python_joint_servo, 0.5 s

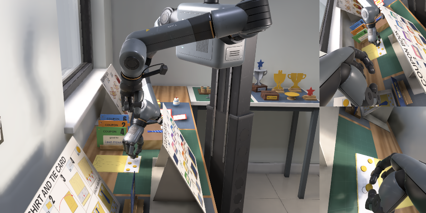R joints 12 47 -78 102 -19 -43 79, 372 -89 23, -1 0 -100, 93 36 -1, 4, tips 17 29 108, 25 55 109, 6 45 65, -13 42 58. L joints 85 69 -90 99 124 -67 -76, 542 206 333, 7 19 -98, 37 91 21, 10, tips 17 -28 107, 26 -65 109, 6 -44 74, -13 -40 67. Torso joints 830. Base. Camera 1070 1074 717, -55 -77 -32, -82 58 1
right.servo_j([0.203, 0.812, -1.355, 1.772, -0.337, -0.747, 1.375])
right.gripper.move(0.004)
right.move_thumb(0.017, 0.029, 0.108)
right.move_index(0.025, 0.055, 0.109)
right.move_middle(0.006, 0.045, 0.065)
right.move_ring(-0.013, 0.042, 0.058)
left.servo_j([1.486, 1.210, -1.566, 1.725, 2.160, -1.163, -1.321])
left.gripper.move(0.010)
left.move_thumb(0.017, -0.028, 0.107)
left.move_index(0.026, -0.065, 0.109)
left.move_middle(0.006, -0.044, 0.074)
left.move_ring(-0.013, -0.040, 0.067)
torso.move(0.830)
base.move(0.000, 0.000, 0.000)

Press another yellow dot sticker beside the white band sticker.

right.servo_j([0.194, 0.798, -1.350, 1.740, -0.360, -0.727, 1.386])
right.gripper.move(0.000)
right.move_thumb(0.018, 0.031, 0.106)
right.move_index(0.025, 0.051, 0.107)
right.move_ring(-0.013, 0.041, 0.059)
left.servo_j([1.486, 1.211, -1.566, 1.727, 2.161, -1.163, -1.320])
left.gripper.move(0.011)
left.move_thumb(0.018, -0.027, 0.107)
left.move_index(0.026, -0.066, 0.109)
